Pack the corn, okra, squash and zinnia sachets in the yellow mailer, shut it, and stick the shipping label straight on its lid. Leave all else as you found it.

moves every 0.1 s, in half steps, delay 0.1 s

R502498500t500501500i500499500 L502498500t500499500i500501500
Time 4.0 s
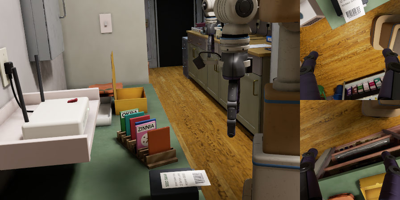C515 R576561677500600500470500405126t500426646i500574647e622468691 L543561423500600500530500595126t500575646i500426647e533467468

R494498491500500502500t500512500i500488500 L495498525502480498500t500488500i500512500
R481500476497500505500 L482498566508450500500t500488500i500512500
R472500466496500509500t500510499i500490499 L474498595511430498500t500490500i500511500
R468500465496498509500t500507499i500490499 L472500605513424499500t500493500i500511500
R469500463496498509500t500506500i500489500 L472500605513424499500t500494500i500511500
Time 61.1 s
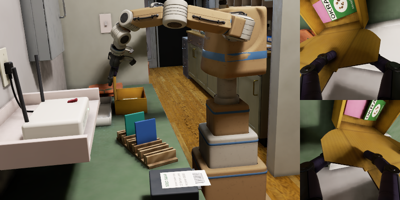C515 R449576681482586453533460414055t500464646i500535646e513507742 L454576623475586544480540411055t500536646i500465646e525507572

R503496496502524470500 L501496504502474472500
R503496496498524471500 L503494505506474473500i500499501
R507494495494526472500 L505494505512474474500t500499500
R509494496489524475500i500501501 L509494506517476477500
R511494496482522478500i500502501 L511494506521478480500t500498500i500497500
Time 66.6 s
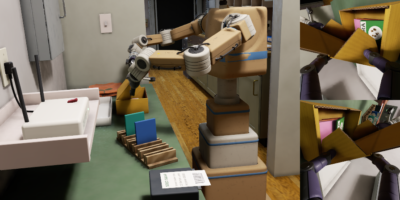C515 R472586678492546411520414454055t500464646i500537647e525547772 L476587628480546587487586451056t500535646i500463647e542548545

R513528497524504501500 L511528506478496499500i500503499
R507526493524512491500i500498500 L506526509476488487500
R505520497516510491500 L503512505484490487500i500501500
R502514498t500499500 L501494496t500502500
R502510500i500498499 L500474480t500502500i500499501
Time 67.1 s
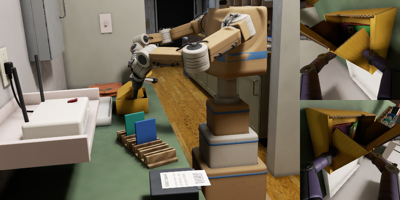C515 R473593677489559420515421440054t500466646i500537647e523545770 L477592628478559578493579439053t500535646i500465646e540545545

L505460464t500502500
Rt500495501i500495499 L518448455t500501500
L529446457
Rt500493502i500494500 L521464476
Ri500493500 L508484491
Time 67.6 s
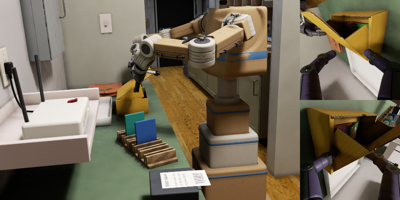C515 R473593677489559420515421440054t500467645i500538646e523546770 L480581619478559578493579439056t500537646i500464647e545540539

Rt500492502
hold
Rt500491501i500492499 L505498503500502498500t500494500i500506500
R504506501500498502500t500490501 L515498507506514489500t500488500i500512500
R506508501499498504500 L524496511515526479500t500488500i500512500
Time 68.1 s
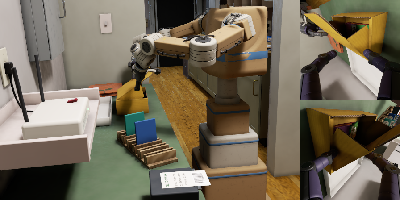C515 R473593677489559420516421440054t500467646i500537647e523546770 L481580619480559579493579439050t500533646i500467647e545539539

R506510501499496506500t500489501 L530496514518532473500t500496499i500506499
R505510503499496506500i500493500 L532496515518532473500t500486496i500520494
Rt500488501i500493500 L534494515518532473500t500494499i500509498
R504510501t500487501 L531494517517532475500t500485495i500521492
Rt500486501i500493499 L523492525513524486500t500505502i500493503
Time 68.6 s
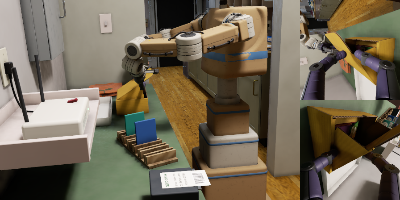C515 R474593677488558419520422441052t500467646i500536647e524546771 L491580623521543588499590456010t500515643i500489643e531534553

L517492534508516500500
Rt500485501 L515496538504510509500
Rt500484501 L509496537500504520500
Rt500483501 L509494524497500542500
L512492509495500564500
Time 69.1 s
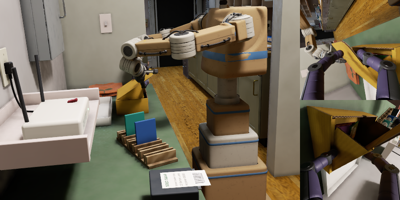C515 R474593677488557419520422441052t500467645i500535647e524546771 L493579631524543587487590459026t500522646i500479647e530535557

Rt500482501 L515498499496498571500e558522426
L514508501497498565500t500499500
Rt500482501 L514514501497500563500
Ri500495499 L510518500497500563500t500498500
Rt500482501 L508520502497500565500t500497499
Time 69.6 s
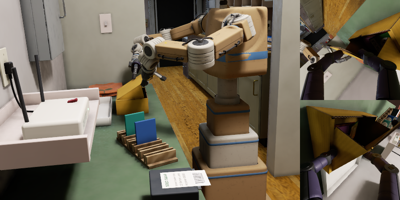C515 R474593677488558419520422441051t500466645i500534647e524546771 L495581631495552585439566456029t500524647i500478647e544542540

Rt500481501i500497499 L506522501495500564500
Ri500498499 L504522501495500564500t500497499
Ri500499500 L502522500494500566500
Ri500501500 L498522502495500564500
L496522501494500566500i500503500
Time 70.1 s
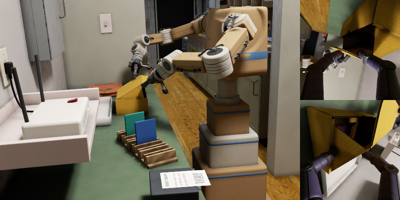C515 R474593677488558419521422441049t500466645i500532646e524546771 L495587631466543584413519455029t500522646i500477647e557549533

Ri500502500 L492522500495498564500
Ri500503501 L491518502496498556500i500504499
Rt500481502 L500500502498500508500
L507480504501500455500i500505499e472464496
Ri500501500 L507466504504500419500
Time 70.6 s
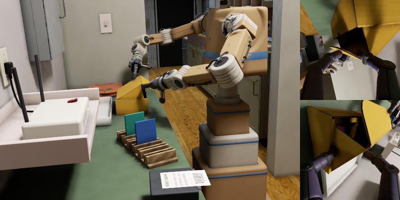C515 R474593677488558419521422441053t500466645i500535647e524546770 L494590631454532583412491454028t500522646i500476647e564557533

Rt500481501 L504464501505500407500i500505499
L498470498504500411500i500505499
L496480491503500425500
L499488475503502447500i500503500
L504490462500502471500t500501500i500499500
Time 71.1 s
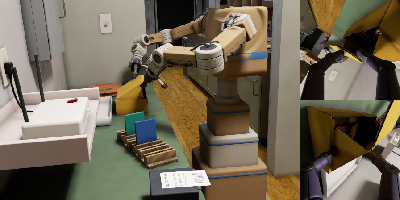C515 R474593677488558419521422441053t500466646i500536647e524546771 L495585630485551585429554455023t500521646i500481646e551546536

L507474458i500497500
L507460465
L506468479
hold
L502498500500500498500
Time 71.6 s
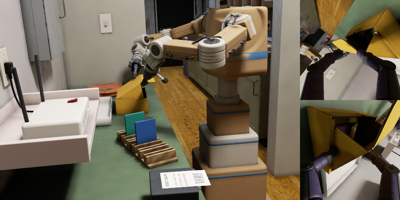C515 R474593677488558419521422441053t500466646i500536647e524546771 L496579621490552585433559456026t500522646i500479646e552541533

Rt500480500
L504496503497502504500t500496500i500504500
L512482513487508522500
L520468522477516540500t500496500
R504514503500502498500 L522466531472520547500t500496500i500504500
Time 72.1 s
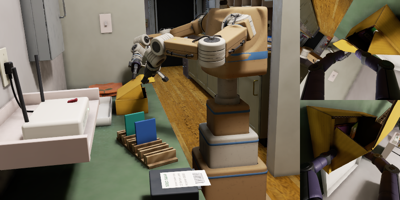C515 R474593677488558419521422441054t500465645i500536647e524546771 L497577623488556582426550455020t500518646i500482646e552539533

L520472543472520547500t500496500
L515484566472520547500t500496500i500504500e457476530
Rt500480501 L510496588471522549500t500496500i500504500
L508502600471522549500t500496500
Ri500499499 L508504600471520549500t500496500i500504500
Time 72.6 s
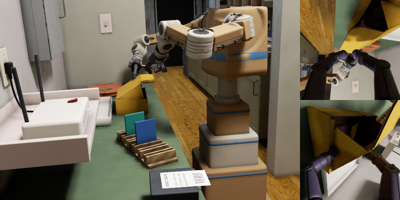C515 R474593677488558419520422441053t500466645i500536647e524546771 L501573642473568568406495467007t500511646i500487646e538532544

L508504598471520549500t500496500i500504500
L508506598471520549500t500496500
Ri500499500 L508506598473520550500t500496500i500504500
L508510589474518546500i500504500
Rt500480502 L506522558484510529500i500504500
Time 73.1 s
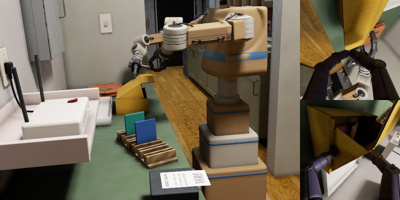C515 R474593677488558419520422441054t500466645i500536646e524546771 L502576665456568558413452489000t500506646i500491646e524528568

L503532523493504513500t500497499i500504499e492518529
L502532502499500506500t500496498i500505497
Rt500479501i500498500 L501526496499498506500
L496526497497498522500i500505498
Rt500479501i500497501 L492530500495498534500t500496499
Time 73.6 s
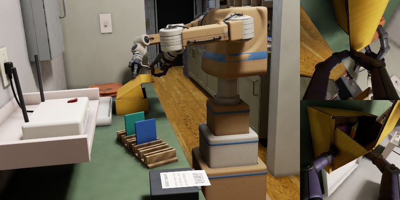C515 R474593677487558419520422441053t500466646i500536646e524546771 L501583670448565555420441495000t500505646i500492646e521531580

L488528500497498526500
Rt500478501 L484524497498498512500
L483522494t500495497i500509496
L480520496500498500500t500495498i500510496
L480518496t500494497i500512495
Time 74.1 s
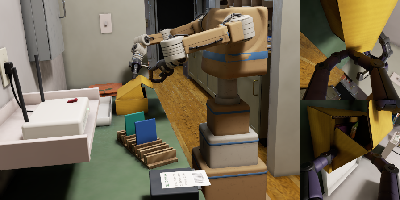C515 R474593677487558419520422441053t500466646i500536647e524546771 L498590670438558553430429496000t500504645i500491647e522541579

Ri500498499 L480518496t500494497i500513494
L478516496t500493497i500515494
Rt500478500 L476516495t500493497i500515494
L476514495t500492497i500516493
Ri500500499 L476510495t500491496i500517492
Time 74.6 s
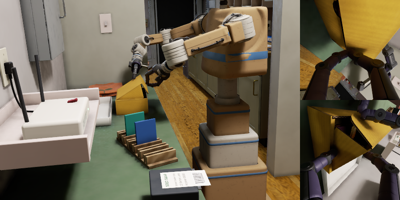C515 R474593677487558419520422441052t500466645i500534647e524546771 L493595670438558553429429496000t500503645i500492647e524544576

Ri500501500 L476508495t500490495i500518491
L476506495t500489494i500519490
L484502497i500521489
Lt500491495i500517491
Lt500499499i500507497
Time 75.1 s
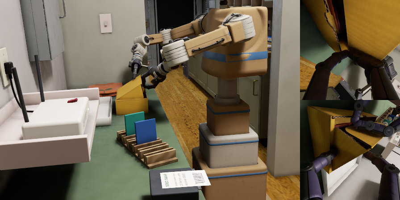C515 R474593677487558419520422441052t500466645i500535646e524546771 L488597670438558553429429496000t500503645i500492647e524545575

Lt500500499i500505498
Rt500478501 Lt500500499i500505498
R506514501503496505500 L502498498i500504498
R508516500505492513500 L506498499t500495497i500511494
R509516498512490519500 L504500499t500485491i500526484
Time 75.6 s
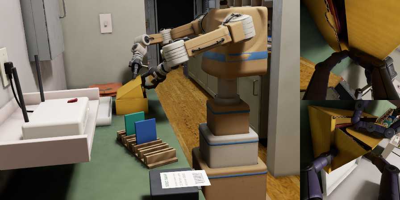C515 R474593677487558420524423441053t500466645i500535646e524546771 L488597670438558553429429496000t500504644i500491647e524545575

R509516498517490518500 Lt500491495i500519490
R509516496519488518500t500477501 L500498498t500498499i500508497
R507516497521488519500 L500498498t500503501i500502499
R507514495525490517500i500501501 L504498499i500502499
R507514495527492518500 L508496500
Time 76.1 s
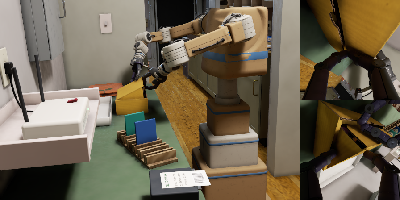C515 R475594676483567427542438434054t500465646i500536646e522543770 L489598670438558553429429496000t500503643i500490646e524546575

R507514495527492518500t500479500 L515492499t500493495i500518490
R509516498529492518500t500488501i500498500 L520486500t500483488i500532478
R511514496536496522500t500503500i500490499 L526480501t500485489i500528481
R513514495543498527500t500512498i500481496 L525474497500500498500t500491495i500519490
R514504493548498534500t500523495i500472492 L511470468500500490500t500510503i500495503e499468477
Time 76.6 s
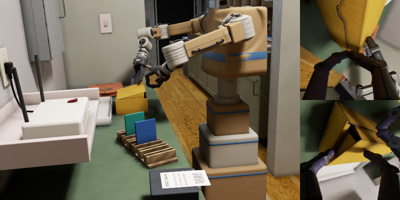C515 R476596675473580446554466423055t500462646i500533646e517538764 L494595670438558553429429496000t500503642i500493644e524546575

R516502493548498536500t500517496i500479494 L495468436500500480500t500511503i500494503e505450444
R511504494539496537500t500490502i500517503 L484468419499500473500i500495503
R509508498530492535500i500529506 L483468417499500473500t500505501i500499501
R508512502520490533500i500533506 L482468421499500473500t500503501i500502500
R508510502514492531500i500523502e495508474 L482466421499498473500t500506501i500504500
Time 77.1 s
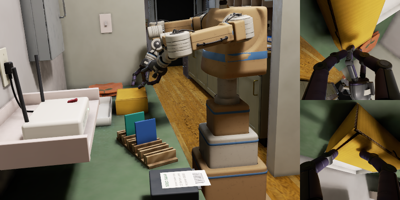C515 R478598675448581473561513422049t500466646i500532646e511531747 L492588652451569553417444495009t500514645i500488648e527535562

R506508501508496522500i500516500e495506485 L480466420499498473500i500504500
R506508499504496509500i500514501e500504492 L480468418499500473500t500492496i500515492
R502496502e501486496 L480470418499500473500t500479490i500529481
R501478506e499458496 L479468422499500475500t500472484i500535471
R501450515e499430504 L482468421499500475500t500480489i500526480
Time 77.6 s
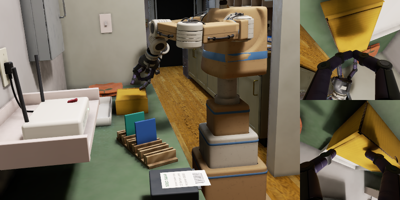C515 R478597675438574474561524425062t500464646i500542647e510530744 L486580630468579552406466494000t500511642i500500642e535525547

R501432525i500496500e505414513 L485468425499500475500t500487493i500517488
R502448521i500489499e507438514 L493478454499500484500t500494497i500509494
Ri500488499e503478505 Lt500501500i500500499
Lt500507502i500492503
Ri500496500
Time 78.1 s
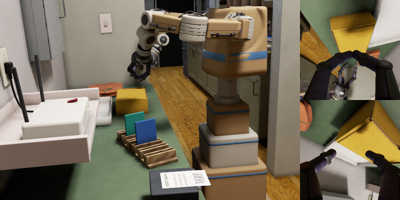C515 R478587679438574474561525425058t500464646i500538647e511515746 L484575617479583553402479494000t500513643i500499642e538519544

L502498502t500499500i500501500
Lt500484493i500520488
Lt500474487i500533476
Lt500479488
Lt500486492i500520486
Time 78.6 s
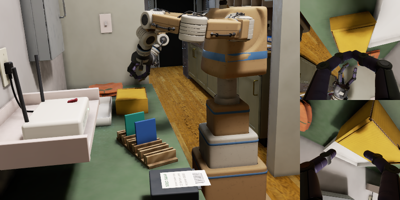C515 R478587679439575474561524425055t500464646i500536647e511515746 L484576617479583552402479494000t500511642i500500641e538519544

Lt500493496i500512493
Lt500499499i500503498
Lt500506502i500494503
Lt500507502i500491504
hold
Lt500491496i500512493
Lt500478489i500530480
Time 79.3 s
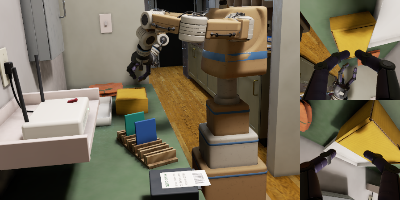C515 R478587679439575474561524425055t500464646i500536647e511515746 L484576617479583552402479494003t500515643i500495643e538519544

Lt500475487i500533476
Lt500483491i500523484
Lt500489495i500515491
Lt500496498i500507497
Lt500502501i500498502
Lt500508502i500490504
Lt500507502
Lt500498499i500502498
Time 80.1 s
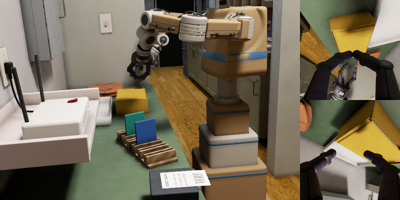C515 R478587679439575474561524425055t500464646i500536647e511515746 L484576617479583552402479494005t500516643i500495644e538519544

Lt500483493i500522487
Lt500473486i500535475
Lt500479489i500527480
Lt500486492i500520487
Lt500492496i500511494
